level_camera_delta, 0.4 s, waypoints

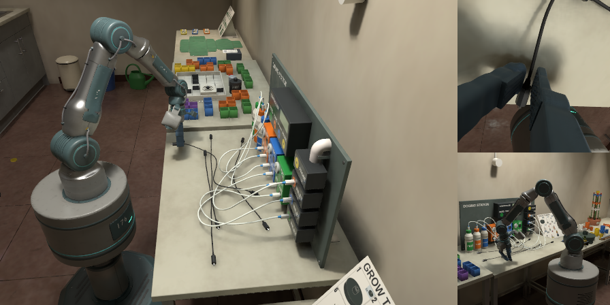R -213 805 1260, 3 95 -30, 10 -30 -95, 11. Base. Camera 849, 0 56 83, 100 -1 0

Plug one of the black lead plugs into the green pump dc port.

R487470525506527490489 B500500500
